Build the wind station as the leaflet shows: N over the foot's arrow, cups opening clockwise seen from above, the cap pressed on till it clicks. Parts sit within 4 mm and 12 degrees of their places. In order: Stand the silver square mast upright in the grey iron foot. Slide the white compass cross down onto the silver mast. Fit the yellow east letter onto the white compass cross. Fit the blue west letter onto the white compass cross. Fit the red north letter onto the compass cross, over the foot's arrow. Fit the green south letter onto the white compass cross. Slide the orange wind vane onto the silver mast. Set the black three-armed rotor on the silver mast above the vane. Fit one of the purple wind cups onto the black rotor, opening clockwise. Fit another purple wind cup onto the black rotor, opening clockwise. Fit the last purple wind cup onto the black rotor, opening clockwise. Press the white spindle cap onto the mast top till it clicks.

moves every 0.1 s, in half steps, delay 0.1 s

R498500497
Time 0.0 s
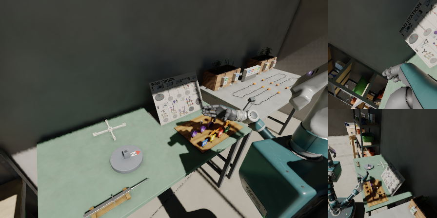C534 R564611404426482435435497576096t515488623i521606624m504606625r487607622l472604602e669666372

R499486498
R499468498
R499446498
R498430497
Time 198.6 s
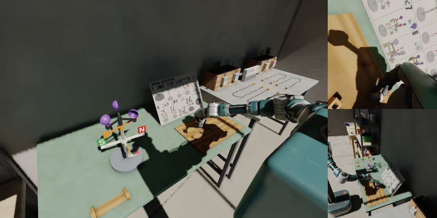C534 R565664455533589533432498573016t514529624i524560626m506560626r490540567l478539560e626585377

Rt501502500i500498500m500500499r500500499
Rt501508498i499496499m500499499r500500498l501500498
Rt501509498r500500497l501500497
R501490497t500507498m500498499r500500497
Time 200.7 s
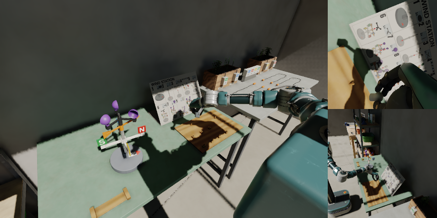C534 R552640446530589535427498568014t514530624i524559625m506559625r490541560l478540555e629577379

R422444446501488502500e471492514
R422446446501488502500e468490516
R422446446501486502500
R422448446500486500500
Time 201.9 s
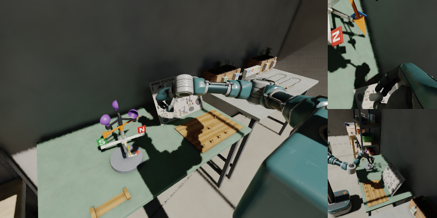C534 R501608413516589543410495544014t514530624i524559625m506559625r490541560l478540555e600573388

R421454444501486502500
R421454444501486502500e428478500
R418454443501486502500
R418456443501486502500
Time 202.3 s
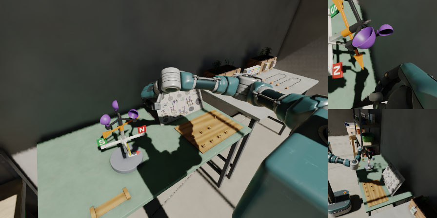C534 R484598402512589545406495534014t514530624i524559625m506559625r490541560l478540555e584570389

R418458443501488502500
R422460446501488502500
R429464449501490502500
R436468454501492502500
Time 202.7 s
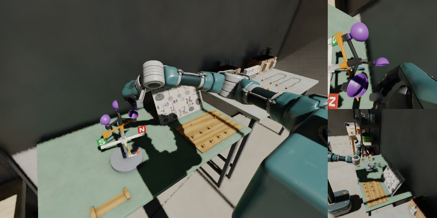C534 R467590391507588546404494526014t514530624i524559625m506559625r490541560l478540555e567565386

R444476459500492500500e444480479
R448482463498494501500e451482480
R456488468499496503500
R463498473501496502500
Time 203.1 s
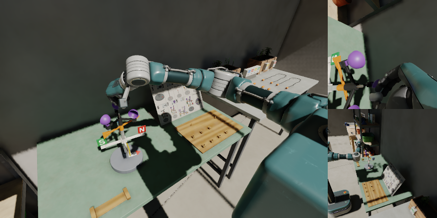C534 R454585382504589546402494521014t514530624i524559625m506559625r490541560l478540555e553561381

R478508483
R490516492
R498514497
R501506497
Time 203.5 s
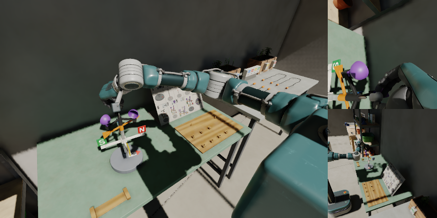C534 R451587380503588547402493520014t514530624i524559625m506559625r490541560l478540555e550562379

hold
hold
R502500496
R503504494501502502500
R503506494
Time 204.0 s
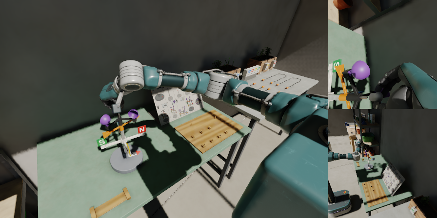C534 R452587380503588547402493520014t514530624i524559625m506559625r490541560l478540555e551562379

R502506496
R501506497
R499508498
R499510498
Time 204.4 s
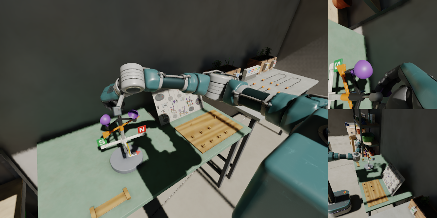C534 R452589380503588547402492520014t514530624i524559625m506559625r490541560l478540555e551564380

R501510497
R501508497
R500508496
hold
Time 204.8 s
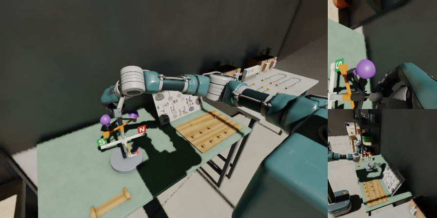C534 R452591380503588547402492520014t514530624i524559625m506559625r490541560l478540555e551565380

hold
hold
R501502497t502511498i498494498m500496499r500501499
R501506497t503517495i498490497m500493497l500501499
R501510497t503521493i498489496m500491496r500501498l500501498
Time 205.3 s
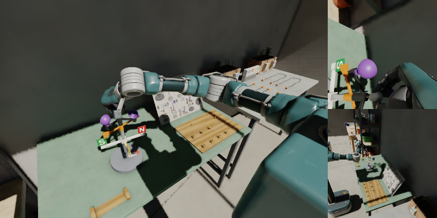C534 R452592380503588547402492520013t515530624i524559625m506559625r490541560l478540555e551565379

R499510498i498487496m499490496r500501497
R499514498t503523492i497487495m499489495l500501498
R499520498t504525490i497485494m499488494r499501498
R501524497t505528489i497485493m500487493
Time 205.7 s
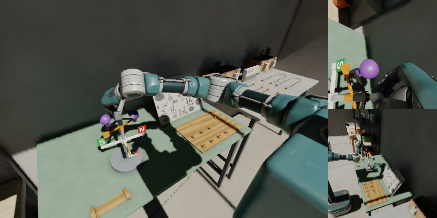C534 R452593380502588547402491520011t514531624i524557625m506558625r490542557l478542552e551566379

R502528499m500487494l500500499
Rt504528489i496487495r500501499
Rm499486494
R502520499
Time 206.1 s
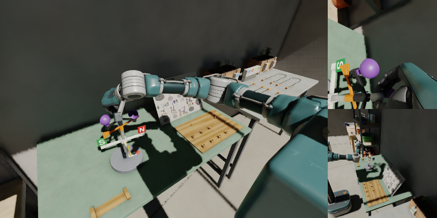C534 R452593380501588548403491520011t513532624i524557625m506559625r490543556l478542551e551567379

R502512499
R502506499
R502502499
R502498499
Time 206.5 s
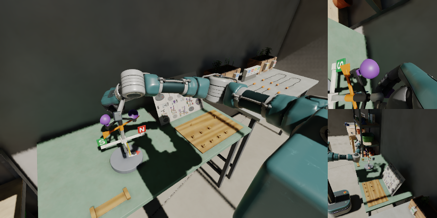C534 R452593380502588547402492520011t513532624i523557625m506558625r490543556l478542551e551566379

R502496496
hold
Rt503521493i498489496m500490496
R501498497t503520494
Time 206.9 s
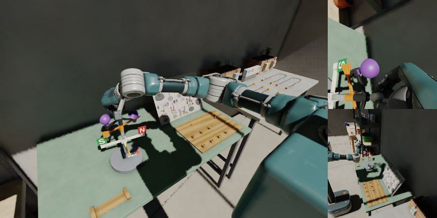C534 R452593380503588547402492520011t514532624i523557626m506558625r490543556l478542551e551566379

Rt502520493
Ri498489496
R501498497502494499500
R501498497502490499500
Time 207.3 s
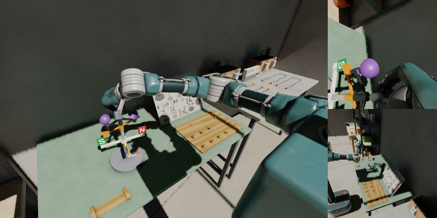C534 R452593380502588547402492519012t514531624i524558626m506558626r490543556l478542551e552566380

R501498497500492500500
hold
hold
Rt501515495i498492497m500492496
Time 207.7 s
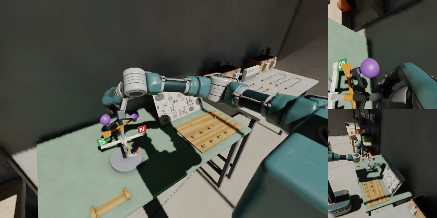C534 R452593380500588547402492515012t514531624i524558626m506558626r490543556l478542551e553566380

Rt500505499i499497499m500497499
Rt500499500i500501500m500501500
Rt500499500m500502500
Rt500499500i500502500m500502500
Rt500498500i500502500m500502500
Rt500495500i500507500m500507500r500499501l500499501
Rt500492500i500512500m500511500r500500503l500500503
Rt501495500i500510500m500509500r500499504l500499504
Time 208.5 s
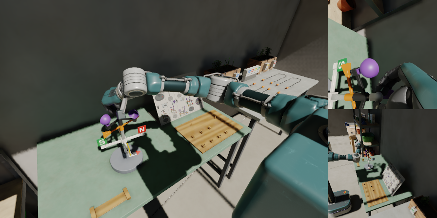C534 R452592380500588547402492515023t514526625i524563626m506564626r490543556l478541551e553566380

Rr500497505l502497504
Ri500501500r500498506l501498505
Rr500500504l500500503
R500498496r500501503l500501503
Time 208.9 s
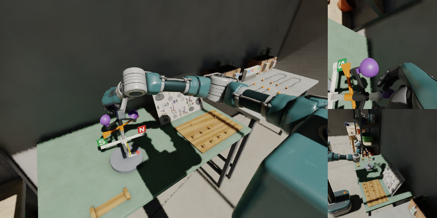C534 R452592380500588547402492515034t515522625i524571626m506571626r490540562l479539556e553566380

R499488494r500500502l501500502
R499472491l501500501e493480500
R500456488r500499501l501499501e494470501
R500446488
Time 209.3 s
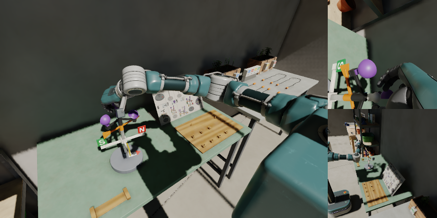C534 R452590379500588547401492515034t515522625i524571626m506571626r490541565l479539559e552564380

R498434489
R499426494t500499500i500502500m500502500
R500426496t500493500i500507500m500507500
R501428497t500487500i500513500m500513500
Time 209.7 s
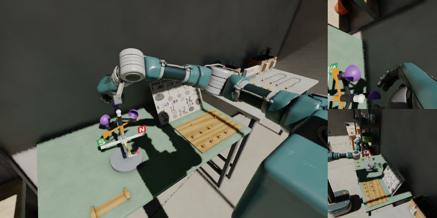C534 R452575378500588547402492515035t515522625i524572626m506572626r490540566l479539560e550555380

R499434498t500483500i500516500m500516500
R499444498t500488500
R500452496i500506499
R501460497
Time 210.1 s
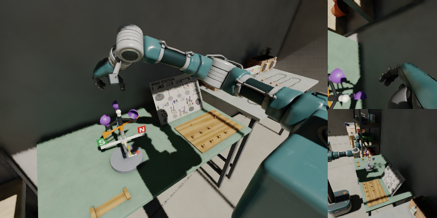C534 R452563378500588547401492515066t515507625i524587626m506587626r490540566l479539560e548550379

R501478497
R499492498
hold
hold
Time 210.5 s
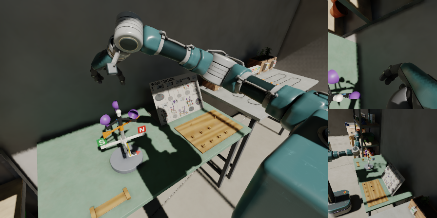C534 R452558378501588547401492515070t515504625i524589625m506589626r490540566l479539560e548547378

hold
hold
hold
hold
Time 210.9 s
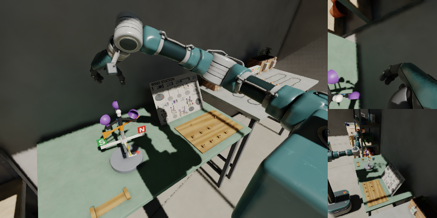C534 R452558378500588547401492515070t515504625i524589625m506589626r490540566l479539560e548547378

hold
hold
hold
hold
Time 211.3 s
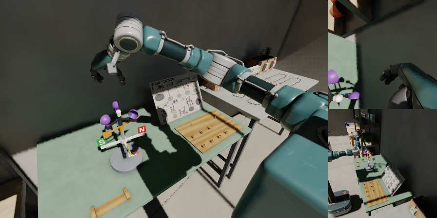C534 R452558378500588547402492515070t515504625i524589625m506589626r490540566l479539560e548547378

done
